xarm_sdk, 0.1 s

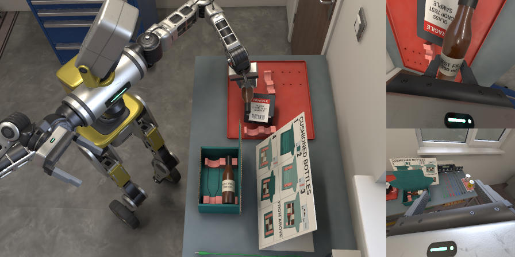R 334 -273 535, 88 26 -40, 40 -85 34, 110. L 343 448 140, 8 22 -97, -79 -58 -19, 47. Base. Camera 883 -395 1438, -38 36 -85, 76 64 -7
right.set_servo_cartesian([333.5, -273.2, 534.7, 139.9, -58.3, 61.0])
right.set_gripper_position(850)
left.set_servo_cartesian([342.6, 447.9, 140.4, -168.7, 7.2, -52.5])
left.set_gripper_position(364)
base.move(0.0, 0.0, 0.0)

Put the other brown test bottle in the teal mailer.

right.set_servo_cartesian([333.4, -273.5, 534.7, 139.9, -58.3, 61.0])
left.set_servo_cartesian([322.3, 396.0, 146.5, -169.9, 7.2, -52.2])
left.set_gripper_position(286)
